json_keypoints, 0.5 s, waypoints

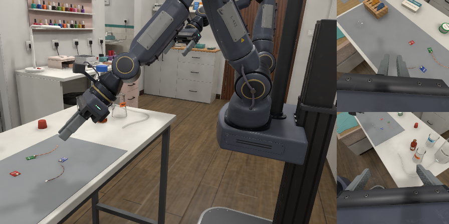R 402 -6 302, 32 67 -67, 88 -47 -4, 110. L 461 600 141, 49 51 -71, 69 -72 -4, 17. Camera 10 1087 412, 33 -89 -31, -93 -36 5
{"right": {"points": [363.6, -86.0, 383.2, 344.4, 24.2, 305.0, 459.3, -36.2, 299.6]}, "left": {"points": [402.4, 538.8, 226.2, 474.0, 586.5, 140.5, 448.2, 613.5, 142.1]}}

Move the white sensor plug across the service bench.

{"right": {"points": [363.7, -86.1, 383.3, 344.4, 24.2, 305.2, 459.4, -36.1, 299.8]}, "left": {"points": [485.5, 545.5, 147.8, 533.4, 608.5, 55.6, 499.1, 623.5, 55.7]}}
